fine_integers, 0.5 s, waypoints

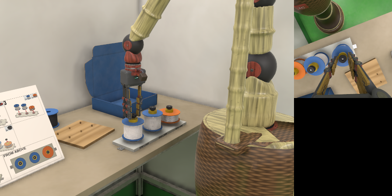R 462 169 139, -1 0 -100, 13 99 0, 37. Base. Camera -512 947 596, 72 -63 -30, -66 -76 1
46210,16921,13931,-2069,-31294,-30,3715,0,0,0

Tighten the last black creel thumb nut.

46218,16900,13893,15225,-27401,-137,3718,-17,19,1
